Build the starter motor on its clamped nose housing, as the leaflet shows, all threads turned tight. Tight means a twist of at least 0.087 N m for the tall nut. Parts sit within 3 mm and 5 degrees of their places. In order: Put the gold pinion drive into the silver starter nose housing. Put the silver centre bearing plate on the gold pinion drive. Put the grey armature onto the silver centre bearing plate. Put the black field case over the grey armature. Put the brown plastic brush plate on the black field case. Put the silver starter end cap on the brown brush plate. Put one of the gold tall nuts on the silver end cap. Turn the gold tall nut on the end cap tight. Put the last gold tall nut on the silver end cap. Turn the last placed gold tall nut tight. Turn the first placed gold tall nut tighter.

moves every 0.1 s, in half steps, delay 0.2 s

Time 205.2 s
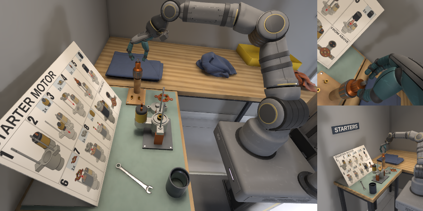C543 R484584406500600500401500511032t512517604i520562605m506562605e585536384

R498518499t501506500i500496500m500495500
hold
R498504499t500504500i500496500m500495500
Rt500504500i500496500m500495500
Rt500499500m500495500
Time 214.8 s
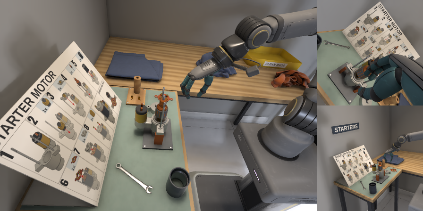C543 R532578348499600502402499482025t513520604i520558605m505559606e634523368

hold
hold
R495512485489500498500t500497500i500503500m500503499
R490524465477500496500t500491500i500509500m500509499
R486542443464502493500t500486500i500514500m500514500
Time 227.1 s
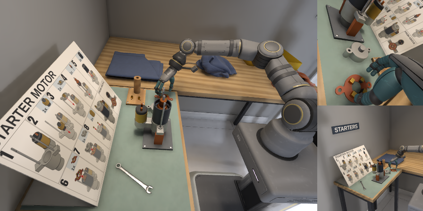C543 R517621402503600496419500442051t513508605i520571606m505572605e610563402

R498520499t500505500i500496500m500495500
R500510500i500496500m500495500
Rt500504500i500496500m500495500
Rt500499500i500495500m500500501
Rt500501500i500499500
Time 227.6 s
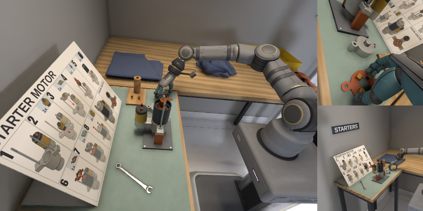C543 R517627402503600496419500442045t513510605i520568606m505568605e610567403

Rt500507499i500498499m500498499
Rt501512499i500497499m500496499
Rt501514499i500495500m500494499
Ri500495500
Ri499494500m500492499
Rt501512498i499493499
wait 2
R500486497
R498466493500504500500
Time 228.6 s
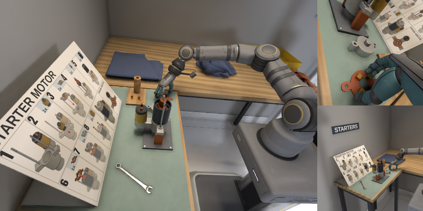C543 R517627402502600496419500442043t513511604i520566605m505568605e610567403

R498438487500510500500
R497416482500514500500t500513499m500489498
R495396475500518500500
R496382470500520500500
R495374469498522499500e513432469
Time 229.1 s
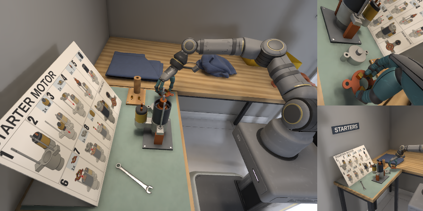C543 R517612399502600496414500448038t514514605i520561605m505568606e612557400

R496372468498522499500e512436465
R495372469498524499500e509438462
R495376466500526500500
R492386454500534500500
R491404440500544500500
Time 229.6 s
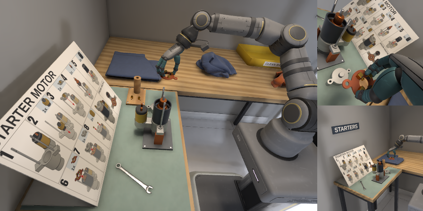C543 R516583392502600495406500465038t514514605i520561605m505569606e615542392

R489436424500554500500t499512498i500499500
R489470414500562500500
R489492411500566500500
R490502410500568500500
R488506410498568499500
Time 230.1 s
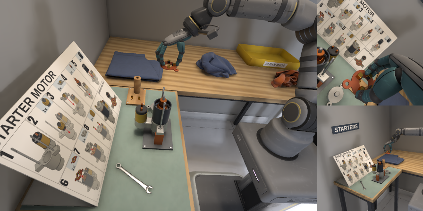C543 R513570375500600495400500508038t513514605i520561605m505569606e618524371

R488512410498566499500
R488518413500564500500
R490522420500560500500
R491520437500550503500
R492516454500536503500
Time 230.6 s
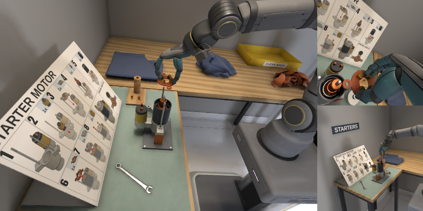C543 R511573355498600496417501556038t513514605i520561605m505569606e613518349

R495510475502520501500
hold
hold
R500500500
Rt498512498m500489497
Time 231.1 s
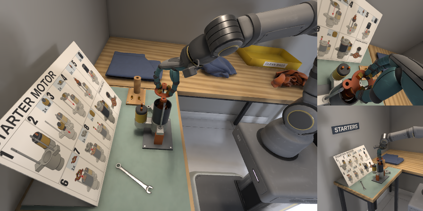C543 R509575349497600497428500569038t513514605i520561605m505569606e608519350

hold
R501500498500498500500
R503502497502494501500
R504502495504490501500
R504502495504490501500
hold
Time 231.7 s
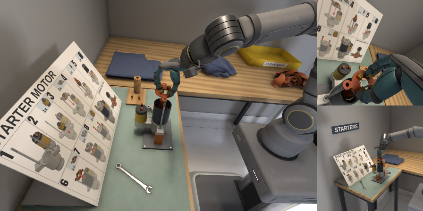C543 R510576348497600497427500568038t512514605i520561605m505569605e609518349

hold
hold
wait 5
R497504503499502502500
R497510503497502503500
R497516503497502503500t501512497
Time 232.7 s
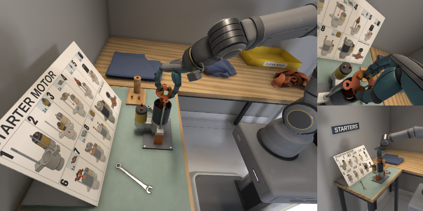C543 R510576348496600499424498565038t512514605i520561605m505569605e610518348

R499516502
R500512500
hold
hold
hold
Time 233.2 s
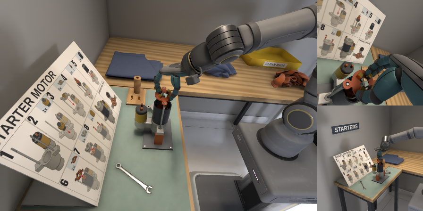C543 R510579348495600498425497566038t513514604i520561605m505569605e610518348

R499514502502498501500
R500528500
R500536500502496501500
R500534500
R500528500
R500522500
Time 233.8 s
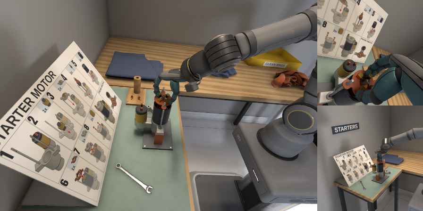C543 R510585348494600499423496564038t513514604i520561605m505569605e609518349

R499514502
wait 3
R499500502t499506499i499500500m500495499
R499498502t499500500i500499500m500499500
Rt500499500i500501500m500501500
Rt500499500i500502500m500501500
Rt500498500i500503500m500502500
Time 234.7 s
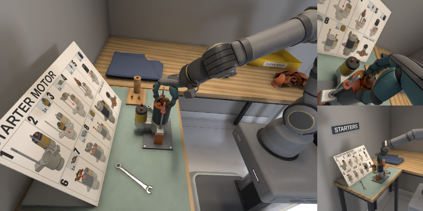C543 R510588348494600499423496564040t513512604i520561605m505569605e608519350

Rt500497500i500504500m500503500
Rt500496500i500504500m500504500
Rm500502500
Ri500505500m500499500
Ri500505500m500497500
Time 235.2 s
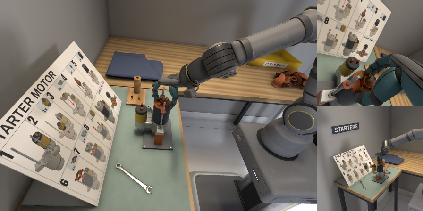C543 R510587348494600498423496564049t513508604i520566605m505574605e608519350

hold
hold
R500476500e504500501
R500452503500502500500t500498500i500502500m500502500
R503428518495510509500t500493501i500508501m500507500
R507418535488520516500t500492500i500509500m500508500
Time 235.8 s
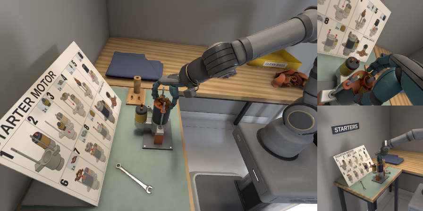C543 R510585348494600499423496564051t513508604i520571605m505571605e609518349

R512424553482532527500t500494500i500506500m500506500
R513438564478540534500
R515460571477544539500
R517482572476544540500
R517500572476544540500
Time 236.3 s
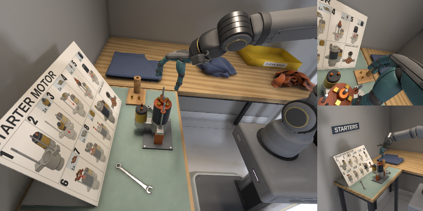C543 R512570356478597492437492577067t513500604i520579605m505579605e618517335

R517518570476544540500
R513552559480536533500
R509588545485528524500
R505612531490520518500
R503622524491516513500
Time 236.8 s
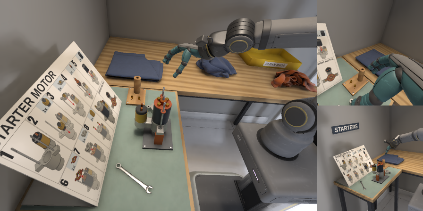C543 R514571371446583488469493595068t513499604i520580605m505579605e621518324

R504624520492514512500
R505624522492514512500
R505620522494512510500
R506612521492512509500
R505588515495508506500
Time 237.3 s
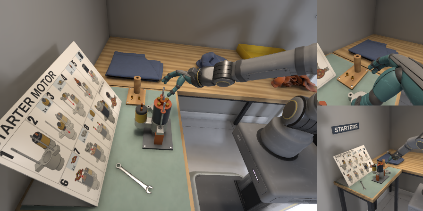C543 R515598377434575490483497598068t513499604i520580605m505579605e605524316

R504562511496506505500
R502534507
hold
hold
hold
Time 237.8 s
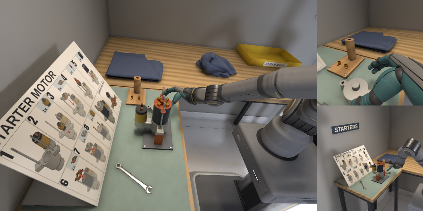C543 R516617380430571492489500599068t513499604i520580605m505579605e590534312

R487512500
R476526498500502500500
R471536496
R474534496
R479528497
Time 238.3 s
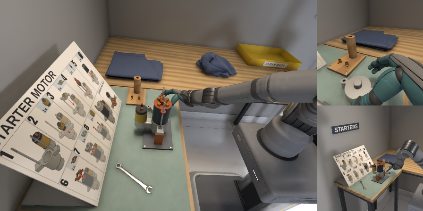C543 R513621380430571493490500599068t513499604i520580605m505579605e586538311

R483522498t500504500i500497500m500497500
R487514500t500506500i500495500m500495500
R493508499t500506500
Rt500506500i500495500m500495500
Rt500505500i500495500m500495500
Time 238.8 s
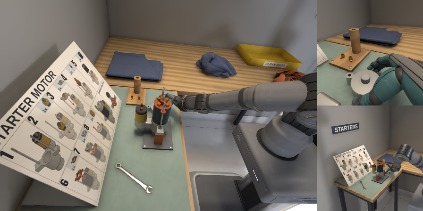C543 R509625379430571493490500599059t513504604i520575605m505575605e581542310

Rt500501500i500495500m500500499
Rt500503500i500499500m500499500
Rt500509500i500498500m500497500
Rt501515499i500495500m500494499
R500500503t501515499i499494500m500493499
Rt501515499i499492500m500492499
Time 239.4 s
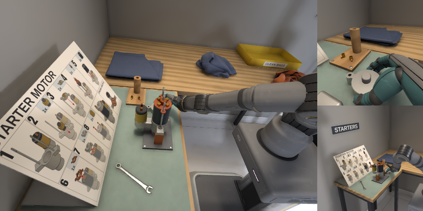C543 R509625379430571493490500599054t513507604i520573605m505574605e581542310

Rm500491499e501488514
Re504476530
Rm500492499e504470541
Re503468545
Re505470546
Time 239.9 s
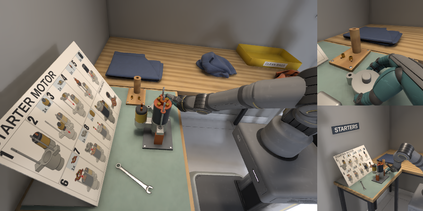C543 R509625379430571493490500599052t513507604i520572605m505573605e582541312

R497488500498498499500
R496472499498496499500
R491448498500492500500e531472503
R487430497500488500500
R481410494500484500500
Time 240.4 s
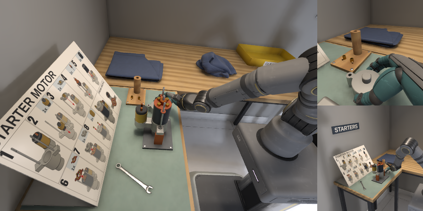C543 R509621379430571491488500599052t513507604i520572605m505573605e585533321

R477394493500480500500
R474384493500478500500
R474380493500476500500
R472380492500476500500
R472380492500476500500
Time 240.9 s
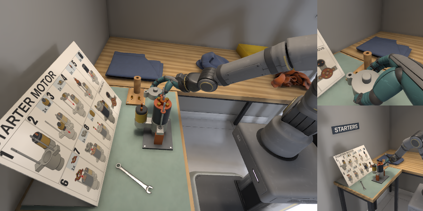C543 R504600377432571482474500597052t513507604i520572605m505573605e597524327

R474384491500474500500
R475388486500468500500
R480412477499458502500
R486444467499450502500
R491472458499442502500
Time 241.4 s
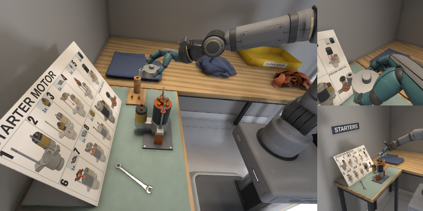C543 R498574375438572468454501589052t513507604i520572605m505573605e610518340

R494488455500438500500
R497496455499436502500
R498498453499436502500
R505504454500436503500
R519510453502436501500
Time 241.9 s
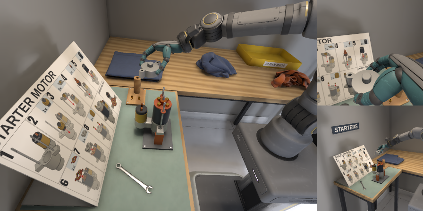C543 R497569364459571442419501559052t513507604i520572605m505573605e607518341

R536516452500438500500
R549522452498442499500e469514484
R551522459498450499500e472512481
R540520469500460500500e477512480
R527512481500474500500e485508487
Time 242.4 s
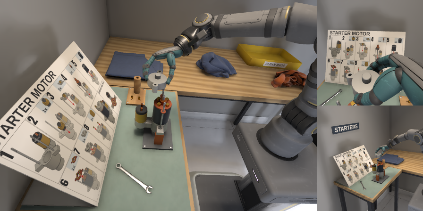C543 R506572352493571430401501511052t513507604i520572605m505573605e596522338

R513506490
hold
hold
hold
R502508501501502498500
R503514500e498502490
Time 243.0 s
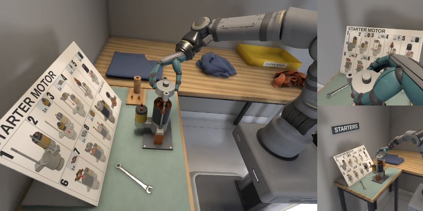C543 R510574349501571429400500499052t513507604i520572605m505573605e595523336

R503516500e495504488
R500514500e490506487
R499514502e491506489
R499514502e491506489
Re494504492
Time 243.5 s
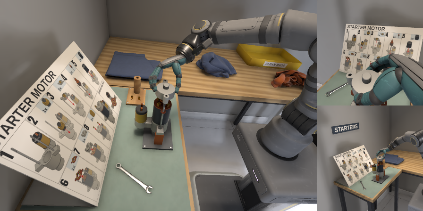C543 R510577349500571430400501500052t513507604i520572605m505573605e593524334

R500504500
hold
hold
hold
R500512500t501525496i499488499m500487498e492506491
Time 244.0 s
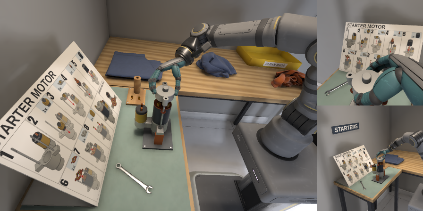C543 R510578349501571430400501500052t513507604i520572605m505573605e592525333

R500524500t503537490i499481497m500481496e483514483
R500530500t503540489i498480497m500479496e480516480
R500528500t503540488i498479497m500478495e480514483
R500522500e483512486
R500518500e488512487
R500516500e492510491
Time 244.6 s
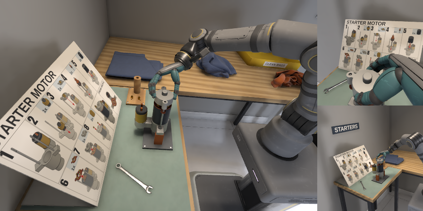C543 R510583349500571430400501500051t513509605i520571605m505573605e589527331

R500516497
R500514497
R501518496
R501516496501500498500
hold
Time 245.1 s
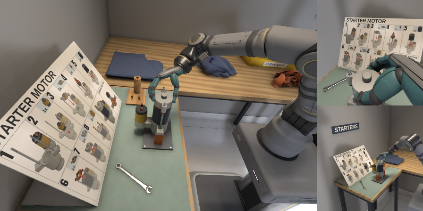C543 R510586349500571430400500500050t514509605i521571605m506573605e586529329

hold
R498506499
R499502502t501531493i498484498m499484497
R499500502t500511499i499495500m500494500
Rt500499500i500501500m500501500
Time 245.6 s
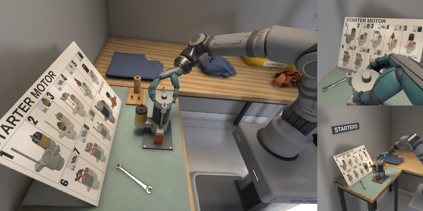C543 R510586349500571430400500500051t514509605i521571605m506573605e587529329

Rt500499500i500501500m500501500
Rt500499500i500502500m500502500
Rt500499500i500502500m500502500
Rt500495499i500505500m500505500
Rt499493500i499506500m499506500
Rt499496500i499503500m499503500
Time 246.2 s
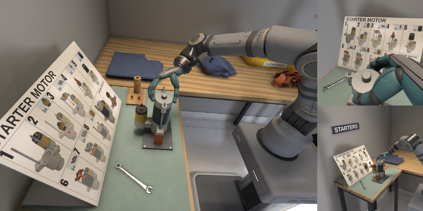C543 R510586349500572430400501500057t514506605i522574605m506576605e586529329

Rt499499500i499499500m499499500
Rm500497500
Rt499501500i499498500m500497500
Rm500498500
hold
Rm500499500
hold
R500496503
R500480516
R499462531t500503500i500498500m500497500
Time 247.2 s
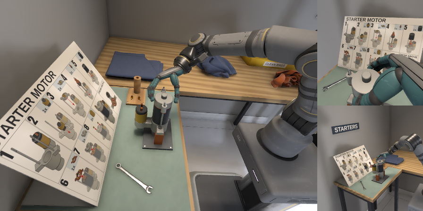C543 R510586349501572430400501500063t513502604i520577605m506577605e586529329

R496444544t500509500i500492500m500492500
R491442553506502500500t500513500i500488500m500488500
R472462563523506501500t500512500i500488500m500488500
R450490573541512501500t500511500i500488500m500488500
R434506580557516501500t500510500i500488500m500488500
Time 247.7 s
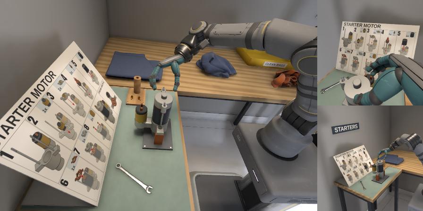C543 R509576357500573432400501501044t513511604i520567605m506567605e585530333

R425508584562518501500t500510500i500494500m500494500
R423506584565516501500t500503500i500495500m500495500
R422510581564516502500t500504500
R434540570556514503500t500503499i500497499m500497499
R447576555544512504500t501512497i499493498m500494498
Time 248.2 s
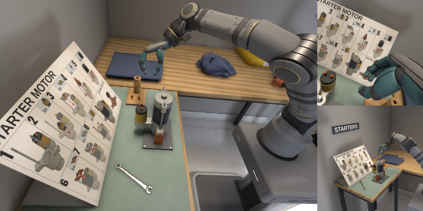C543 R494578377495596471401498513019t513523605i520555606m506555606e575539333

R462606541534510503500t500501500i500499500m499500500
R470618532527508502500i500502501m500502501
R475620529524506500500
R479612527521506500500m500501500
R483590523517504502500
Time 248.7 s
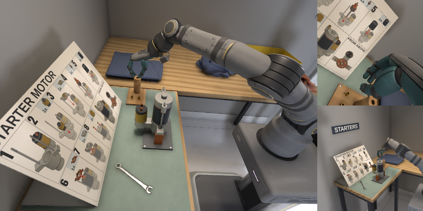C543 R484595388492600500402493519011t513528604i520552605m505552605e569548331

R488564514511504502500
R493534508
hold
hold
hold
